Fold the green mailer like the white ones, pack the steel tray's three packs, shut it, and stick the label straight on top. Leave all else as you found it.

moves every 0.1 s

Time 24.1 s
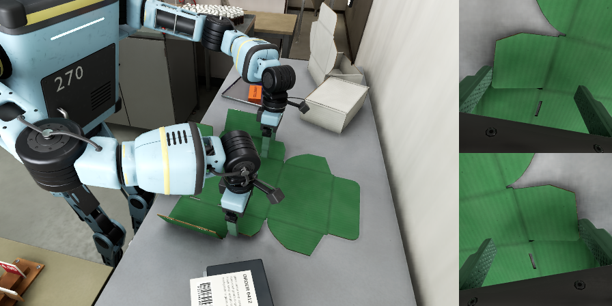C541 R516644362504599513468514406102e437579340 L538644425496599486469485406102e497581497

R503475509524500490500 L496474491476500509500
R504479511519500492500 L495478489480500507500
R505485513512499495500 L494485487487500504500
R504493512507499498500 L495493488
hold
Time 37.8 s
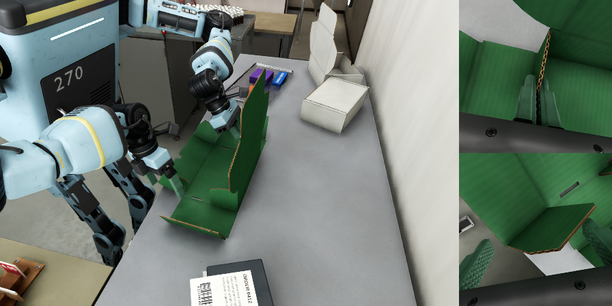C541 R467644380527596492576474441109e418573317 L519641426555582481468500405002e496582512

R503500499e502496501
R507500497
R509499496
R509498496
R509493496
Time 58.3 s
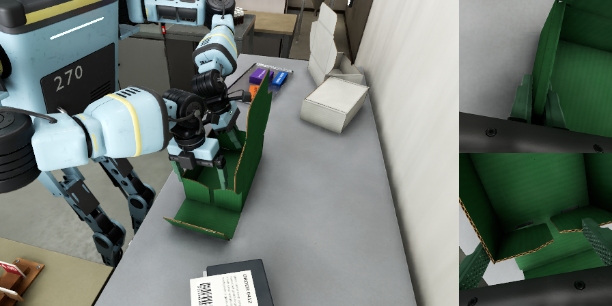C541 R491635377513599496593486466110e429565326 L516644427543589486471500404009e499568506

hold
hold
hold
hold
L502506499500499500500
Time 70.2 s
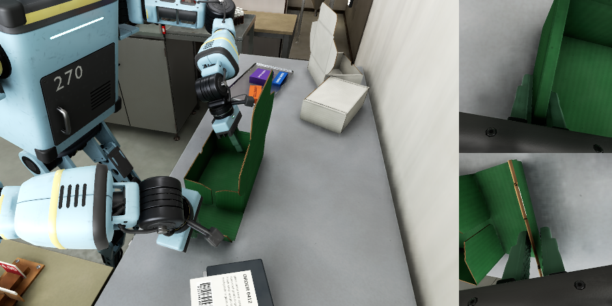C541 R488641347511591540475542413007e408574312 L517647426541591487471500404009e498570506

hold
hold
R501500500499500500500
R501499502494500502500
R502498505488500504500
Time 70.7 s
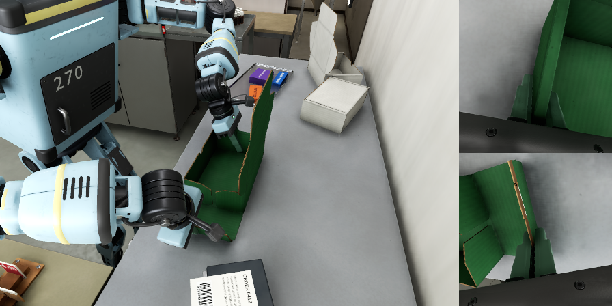C541 R489641348510594534474535410002e409573312 L517647426541591487471500404009e498570506

R503497507485500505500e518483508
R503497507484500506500
R503496508484500506500
R502497508484500506500
R502496508484500506500
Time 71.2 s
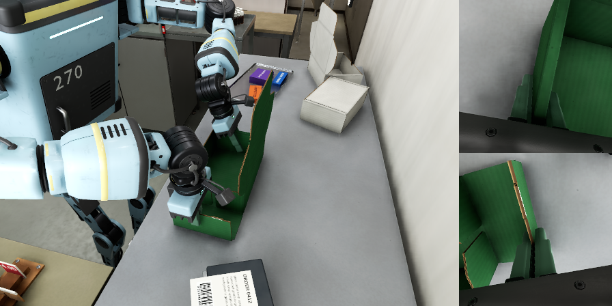C541 R490638351501600501472501404002e420565318 L517647426541591487471500404009e498570506

R502495509484500506500
R503494510484500506500
R504491511485500506500
R504485513487500505500
R505481516490500504500e520485522
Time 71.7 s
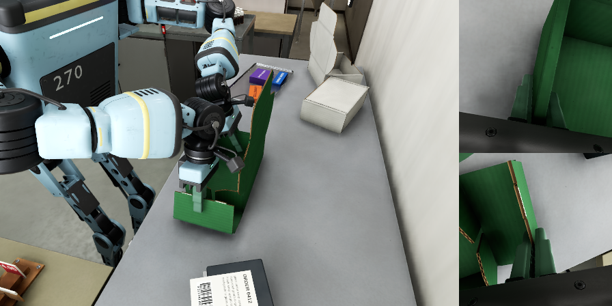C541 R491632356492595470473469409002e432559330 L517647426541590487471500404009e498570506

R506481519492500504500
R506483520494500503500
R506485522497500502500
R507487524500500501500
R507491522
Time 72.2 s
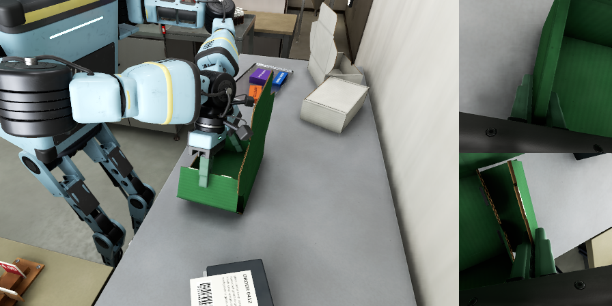C541 R494622365488590459474457413002e440553342 L517647426541590487471500404009e498570506

R505496517503499500510
R501501507505499499507
R498505497507500498518
R496506484510500497500
R495508479514500496526
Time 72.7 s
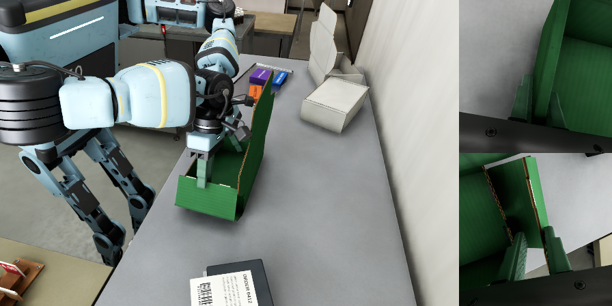C541 R493623364491595470474468409030e438554338 L517647426541590487471500404009e498570506

R497508481516500494500e475505468
R501506488516500494517
R505505493517500495500
R506504496517500495516
R505504496517500494500
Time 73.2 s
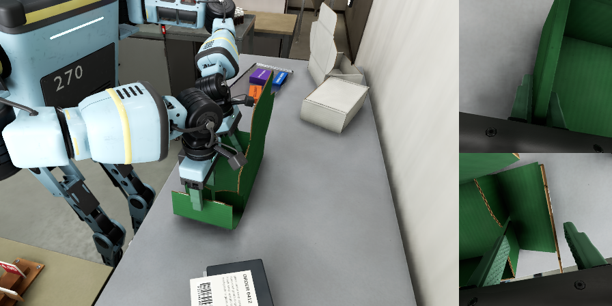C541 R494626359500600501472501404069e427558324 L517647426541590487471500404009e498570506

R504504497517500494512
R503503497517500494500
R502502498517500494510
R501502498517500494500
R501503499518500494510
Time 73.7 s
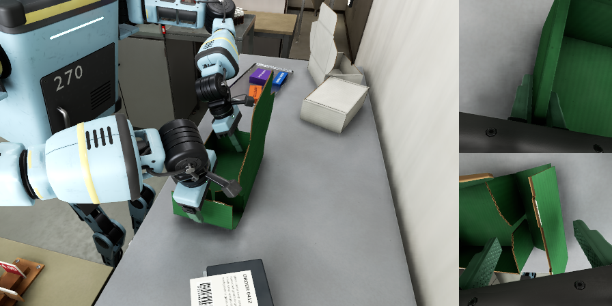C541 R495628358510594534474535410096e417567317 L517647426541590487471500404009e498570506

R500502499517500494500e484514492
R500502499516500494500
R500500500510500496500
R500502500
hold
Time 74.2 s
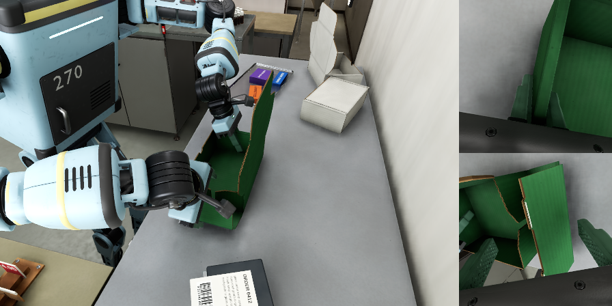C541 R495628358516585551477553419100e411572313 L517647426541590487471500404009e498570506

hold
R499510499507500498500
R499518499514500496500
R499518498516500495500
R501511500515500494500
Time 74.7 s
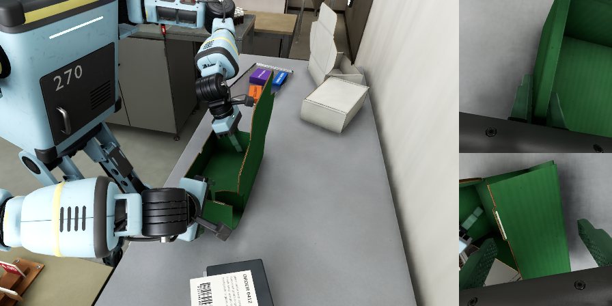C541 R494634358519572566480569431100e408580313 L517647426541590487471500404009e498570506

R501506504513501495500
R503500508512500496500
R505496511510500497500
R505495513508500498500e502504502
R504492510506500498500
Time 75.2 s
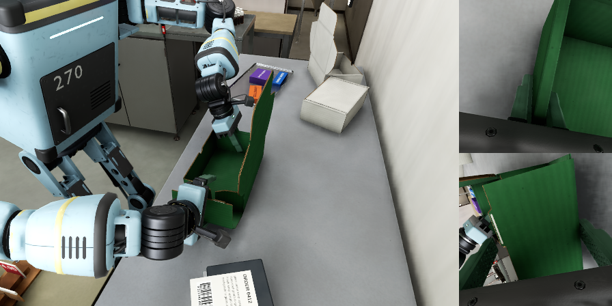C541 R496633364523557579484582446100e407587315 L517647426541590487471500404009e498570506

R503488507504500498500
R503486507504500499500
R503487509505500499500
R504489511505500498500
R505490512505500498500
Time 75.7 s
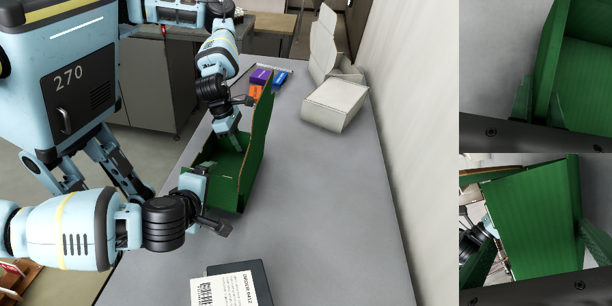C541 R497626368525549583487587453100e407587315 L517647426541590487471500404009e498570506

R505491512505500499500
R505494512505500499500
R504496511504500498500
R504497510504500498500
R504498509503500499500
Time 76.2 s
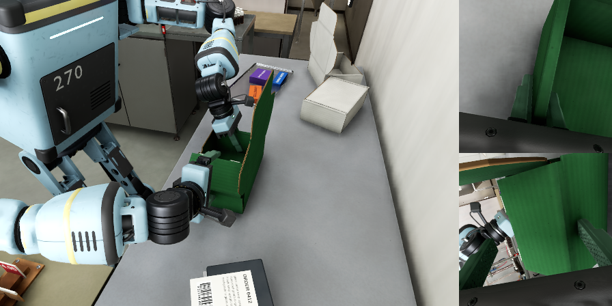C541 R498623374526543587489590459100e408589316 L517647426541590487471500404009e498570506

R503500507503500500500
R502500504
hold
hold
hold
R501506499499500500487
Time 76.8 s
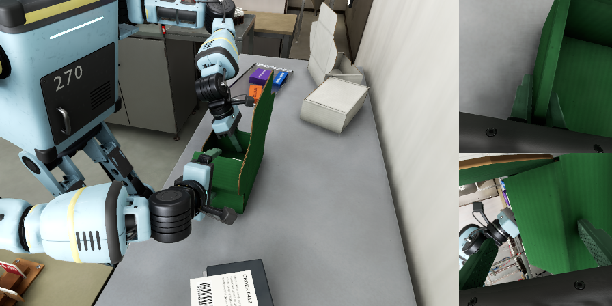C541 R499622375526541588489591461100e409590317 L517647426541590487471500404009e498570506

R501511498499500500474
R500511498
R501508498500500500476
R501506498
R501504499
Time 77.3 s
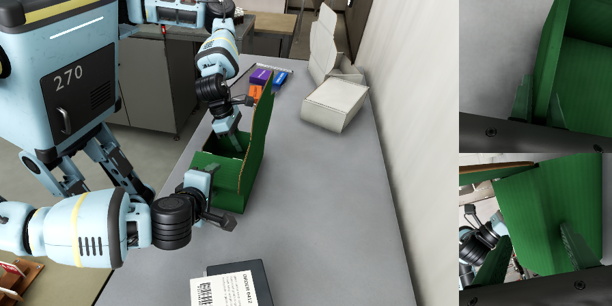C541 R499627374526542587489591460060e409592318 L517647426541590487471500404009e498570506

hold
R501501500499500501500
R502502501494500502500e504490498
R504502502490500503500
R505502503486500505500
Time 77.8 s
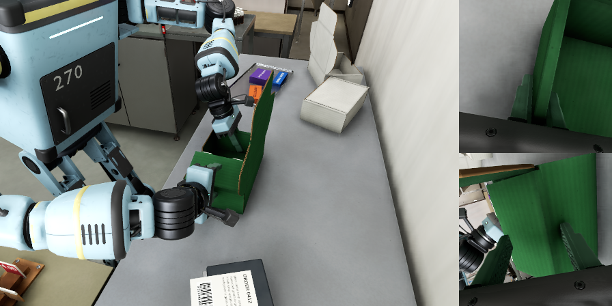C541 R500628375524552582486586450060e410588317 L517647426541590487471500404009e498570506

R505504503484500506497
R504504503484500506500
R502505503484500506497
R502506503483500506500e514478503
R502506503483500506500e515478504
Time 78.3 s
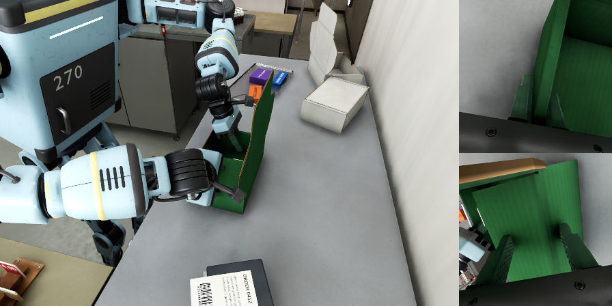C541 R501630376518577561479563426057e417577319 L517647426541590487471500404009e498570506

R501506502483500505500e515480506
R501507502483500505497
R501507501483500504500
R500508502483501503497
R500508501483501502500
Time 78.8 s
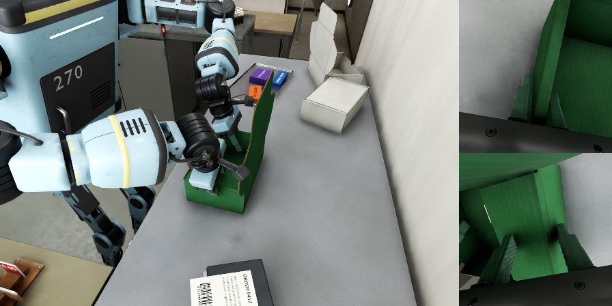C541 R501634376514594532475535410051e425568323 L517647426541590487471500404009e498570506

R501509500482501501497
R501509499483501498500
R500510499483501497494e510487509
R499511498485502496500e509489508
R500512499487502494490
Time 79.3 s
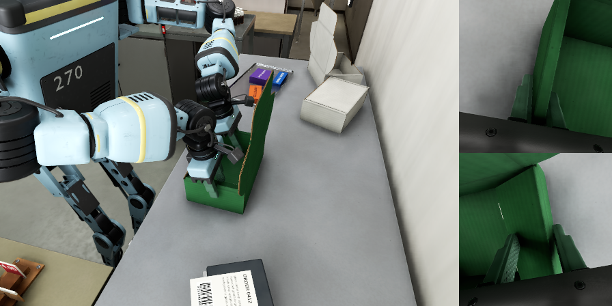C541 R500638375520598501473507404037e431561328 L517647426541590487471500404009e498570506

R500513497489502493494
R501514499492501492490
R501513497494501490490
R501510494495501488481
R502509495497500490500
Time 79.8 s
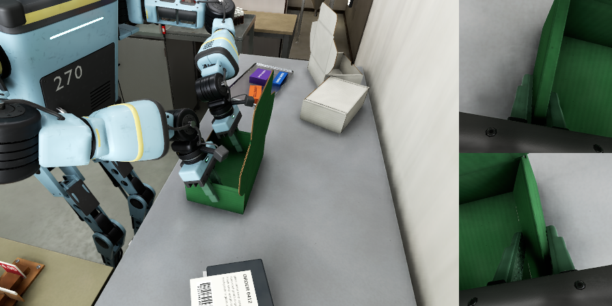C541 R501643373539591488472499404023e431562328 L517647426541591487471500404009e498570506

R502510494498500493490
R502509496500500496490
R501509496500500499491
R501507497500500500492
R501506499500500501494
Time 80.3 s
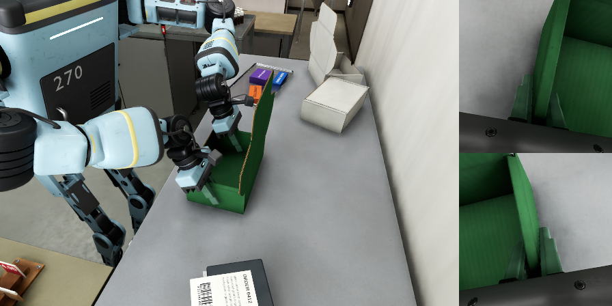C541 R501644371545589487472500404010e429564326 L517647426541591487471500404009e498570506

R502506500501500501494
R502506500501500501495
R502505500501500501495
hold
hold
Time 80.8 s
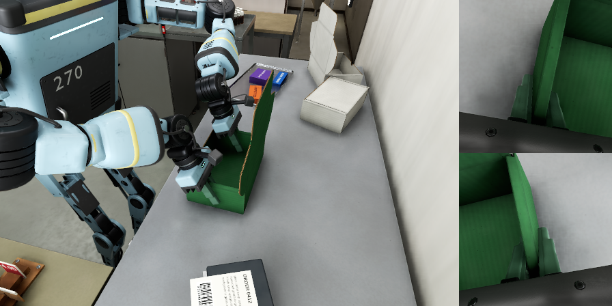C541 R501645371544589486472499404009e429564327 L517647426541591487471500404009e498570506

hold
hold
hold
hold
R502505501502500500508
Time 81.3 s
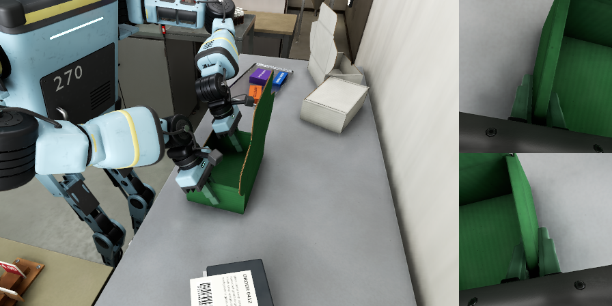C541 R501645371544589486472498404009e429564327 L517647426541591487471500404009e498570506

hold
R502507500502500501508e500501501
R502509499e501501502
R502510499501500501508
R501513499
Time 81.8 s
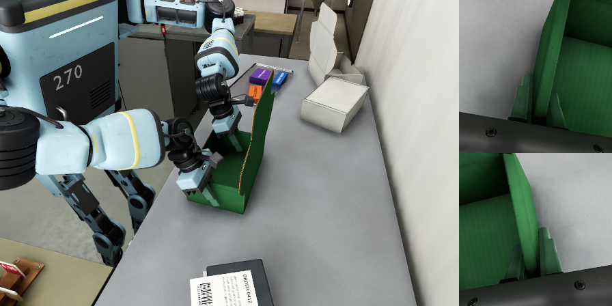C541 R501646371544589487472500404010e429564327 L517647426541591487471500404009e498570505

R501514499
R501516499
R501519499
R502521499
R502521499
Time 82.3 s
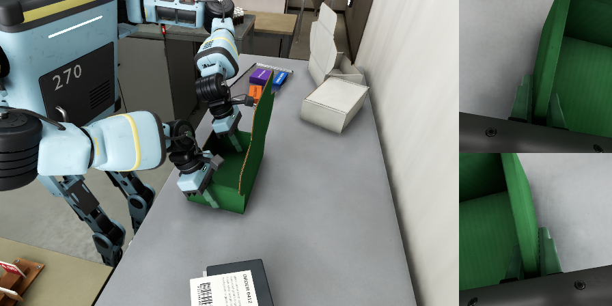C541 R501648371542590487472499404010e430565328 L517647426541591487471500404009e498570505

R502522499
hold
hold
hold
hold
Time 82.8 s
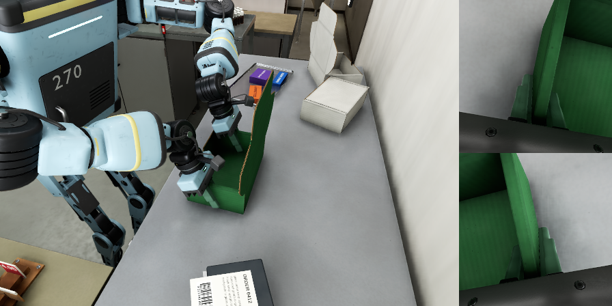C541 R500648371541590488472499404010e430565328 L517647426541591487471500404009e498570505

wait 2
R503517498
R503513498
R503507499
R503502499
R503501499
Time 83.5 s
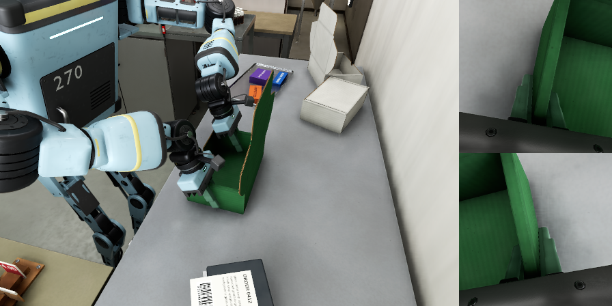C541 R500648371541590487472499404010e430565327 L517647426541591487471500404009e498570506

hold
hold
hold
R502503499500500498516 L500508501500500500517
hold
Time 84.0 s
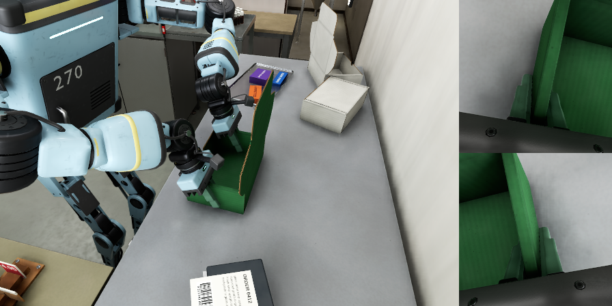C541 R501647371543589487472499404018e429565327 L517647426540591487471500404017e498570506

hold
hold
R499500500501500501500 L500502501
R497491501502499504500e500489499 L498493501501500501500
R494478503502499506500 L495480500501499503500e502485501
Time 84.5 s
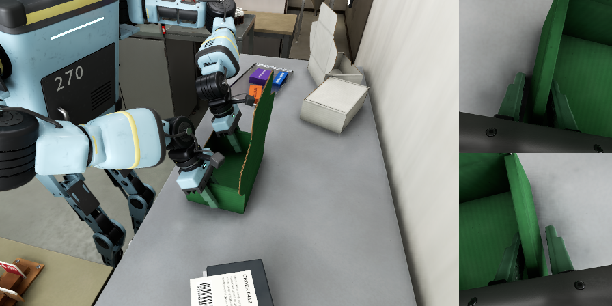C541 R500644371540591489473500404026e429563326 L516645426538592488471500404026e498569506

R491469504503500508500 L493469500502499505500e501479501
R491467504504500512500 L492465501503500508500e501479502
R493465503505500514500 L493462502504500512500e500478502
R493467502505499514500 L494468505504500514500
R493467500504498511500 L497475508504500513500
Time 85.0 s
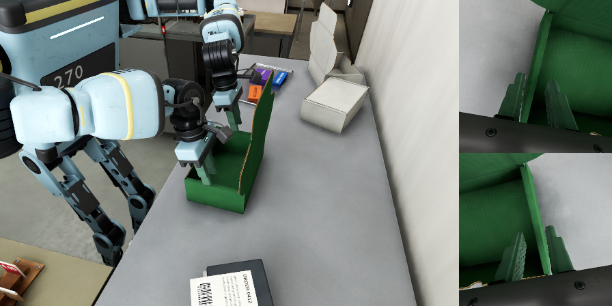C541 R496624373520598495474501404026e428551326 L513626428521598494472500404026e499558507

R491473494503496508503 L503486522504500512500
R490474484503491505500 L511491540503500511500
R488476474503486503500 L517495556503500510500e494498545
R486479467503482503500 L519497563503500508500e490498549
R484480457504476502505 L519497564502499505509e487499549
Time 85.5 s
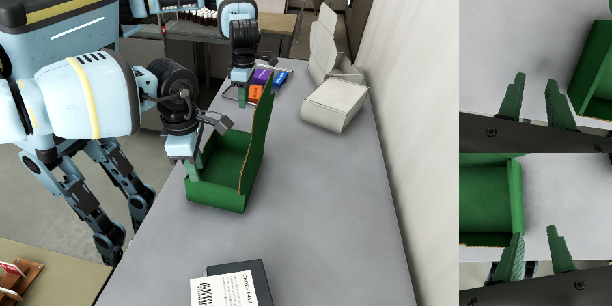C541 R490611360511599504498505400034e419547319 L519621454503600499472500404026e495556525

R482480448505471501500 L518498562501497503500e484500547
R480486446505471500500 L517499560501491501519e482502543
R483488451504473499500 L516498558501483500500e480501540
R488494466503480500500 L515499558500474500516e478502538
R495499484 L515500560500466500500e478502534
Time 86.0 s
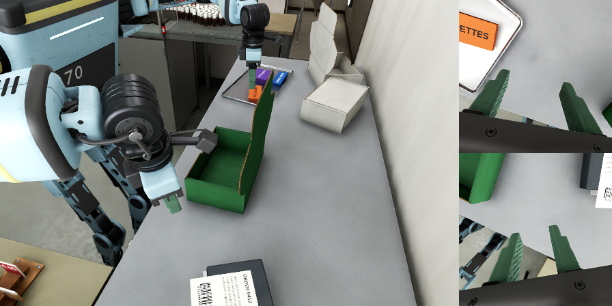C541 R482604337506598517540514409034e404549309 L526620483502600499497499400063e484557549

L515499559500461500515
R500501501 L513500558500460500500
L513499556501460500516
L512499554501462501500
L512500552500468501512
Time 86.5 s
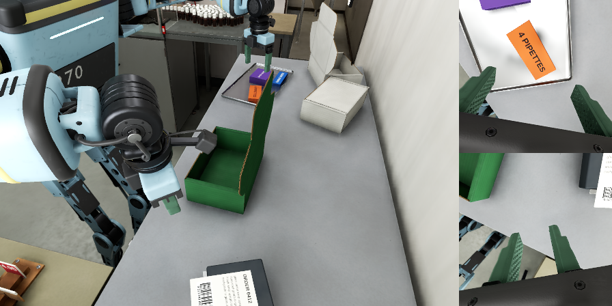C541 R482604336505598517541514410034e404549309 L533619518501600501570500428100e472558563

L512502550500474500500
L511505546500480500500
L510511541500484500500
L510517539500487500500
L509520535501490500500
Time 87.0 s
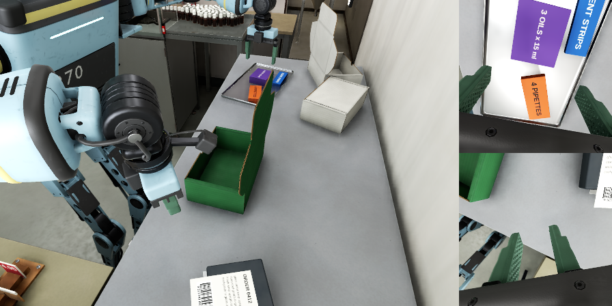C541 R482604336505598517541514410034e404549309 L538624542500600501590500456104e466560568

L507517526501493499500
L503509513
L500502503500499500500
hold
hold
hold
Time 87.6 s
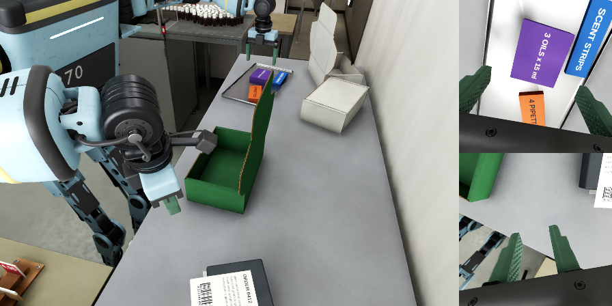C541 R482604336505598517541514410034e404549309 L539628547501600501592500460104e465561568

hold
hold
L500499500
hold
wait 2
L502516504500502500497e503499498
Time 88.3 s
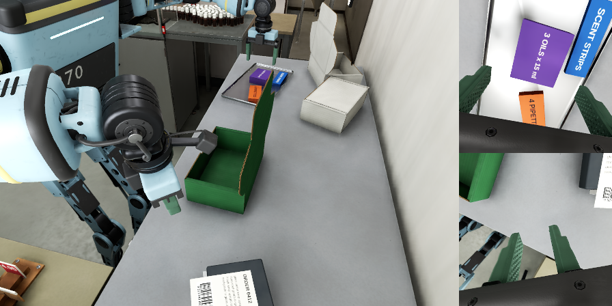C541 R482604336505598517541514410034e404549309 L540628547501600501592500460104e465561568

L504530507499504501500
L504532506499504501497
L503526504
L501522502500501499497
L500518500
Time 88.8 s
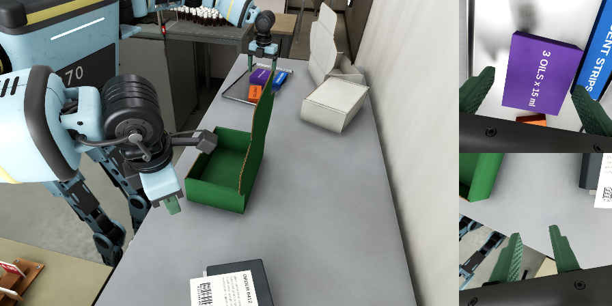C541 R482604336505598517541514410034e404549309 L541643550500600500589500455095e469564566

L500513500500500500497
L500509500
L500505500500500500497
hold
L500500500
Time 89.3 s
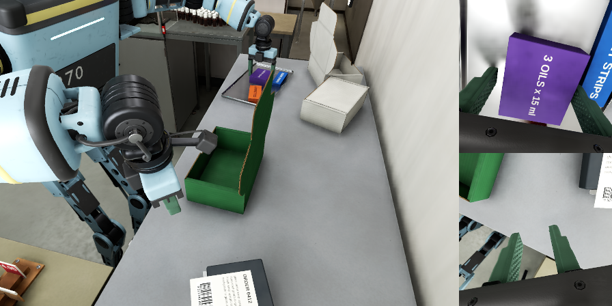C541 R482604336505598517541514410034e404549309 L541646550500600500589500455089e470565565

L500500500500500500497
hold
L500500500500500500497
hold
L500500500500500500497
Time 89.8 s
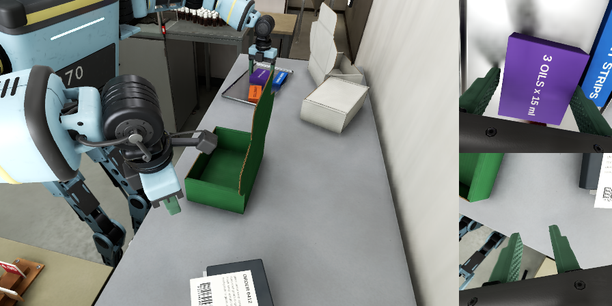C541 R482604336505598517541514410034e404550309 L541646550500600500589500455080e470565565

hold
L500500500500500500497
hold
L500500500500500500497
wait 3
L500491500
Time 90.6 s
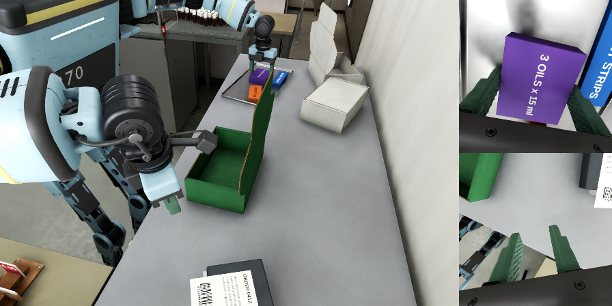C541 R482604336505598517541514410034e404550309 L541646550500600500589500455077e470565565

L500482500
L500474499
L498469496500501500500
L495461480500506500500
L492456464500510500500
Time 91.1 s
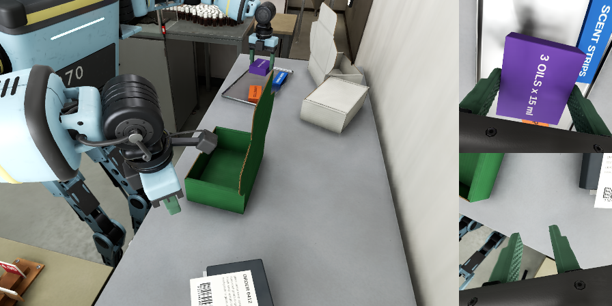C541 R482604336505598517541514410034e404549309 L540632546500600500588500452077e467562567

L490465454500514500500
L489482449500518500500e509492492
L488492443500525500500
L488495439500532500500
L486499436500538501500
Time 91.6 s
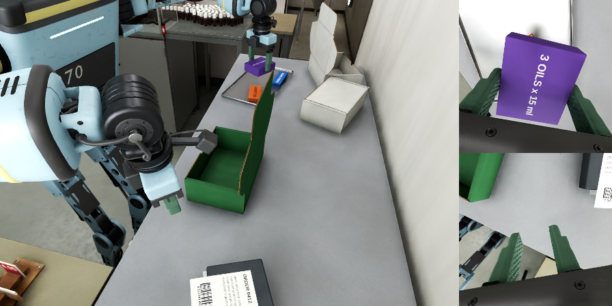C541 R482604336505598517541514410034e404549309 L535621517501600500561500421077e472558563

L486497433500541500500e525495472
L485497430500542500500e526494468
L485498429500540500500e528495461
L484499429500535500500e527497458
L484498430500529500500e525497454
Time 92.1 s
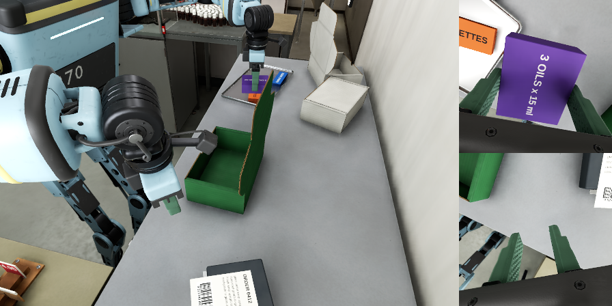C541 R482604336505598517541514410034e404549309 L528620479500600500491500400077e487556544

L483499433500519500500e522498452
L483499435499510500500e518498451
L483500437e515499449
L484500440e511499449
L483501440e508501447
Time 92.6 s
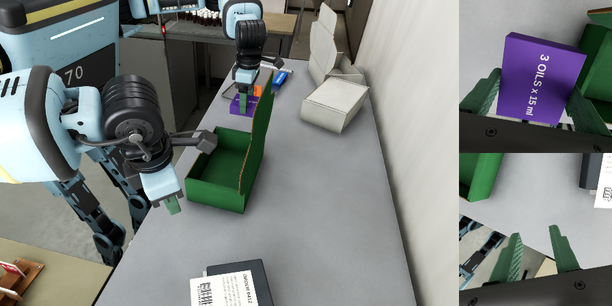C541 R482604336505598517541514410034e404549309 L520621444500600500472500404077e497555517

L483500441e504501447
L481501442e500502446
L481501442500500500500e496502445
L481502444e493503446
L481503445e489505447
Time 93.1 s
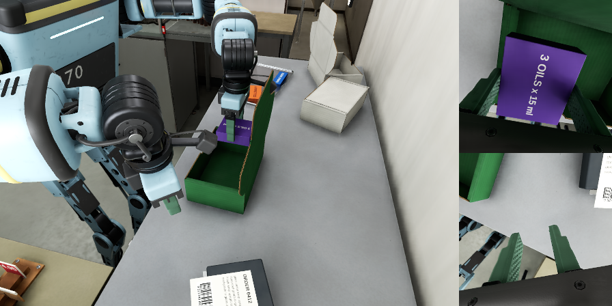C541 R482604336505598517541514410034e404549309 L511622411500600501472501404077e498557487

L481502445e484505447
L482502449e481504451
L488502469
L496500490
hold
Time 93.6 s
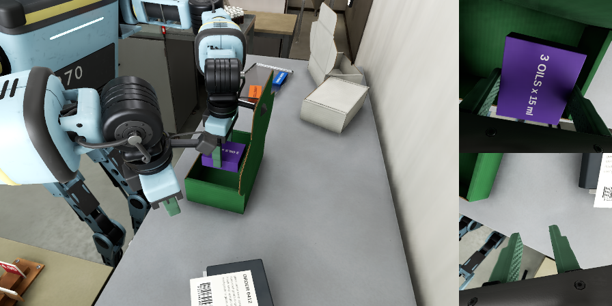C541 R482604336505598517541514410034e404549309 L504623391500600501472501404077e491559467

hold
hold
hold
L500508500
L500517502
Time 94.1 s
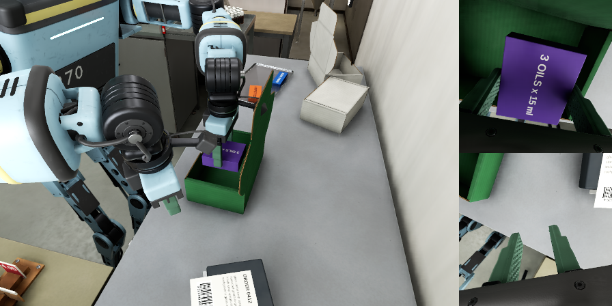C541 R482604336505598517541514410034e404549309 L504624391500600500472500404077e492559467

L500528502
L500534501
L500537500
L500535500e496517496
L500526499e497512496
